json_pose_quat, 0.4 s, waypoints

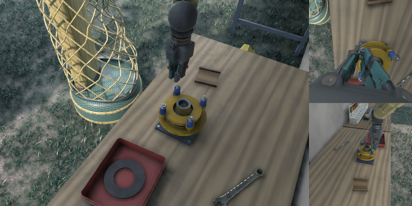R 587 -622 182, -1 1 -100, 85 -53 -1, 13. Camera 627 -1288 815, -12 63 -77, 98 18 0
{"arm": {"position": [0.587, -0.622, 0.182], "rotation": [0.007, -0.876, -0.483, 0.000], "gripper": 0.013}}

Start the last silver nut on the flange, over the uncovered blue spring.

{"arm": {"position": [0.594, -0.641, 0.165], "rotation": [0.000, -0.824, -0.567, -0.001], "gripper": 0.000}}
